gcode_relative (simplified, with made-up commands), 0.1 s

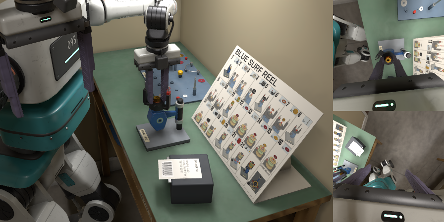R 243 -279 405, 0 0 -100, -63 -78 0, 128. L 336 145 154, -1 1 -100, 83 56 0, 32. Base. Camera 552 -786 757, -16 81 -56, 98 20 1

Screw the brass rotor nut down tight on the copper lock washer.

T2 G91 G1 X0.8 Y0.8 Z-1.0 A-0.1 B-0.5 C11.2 S37.4
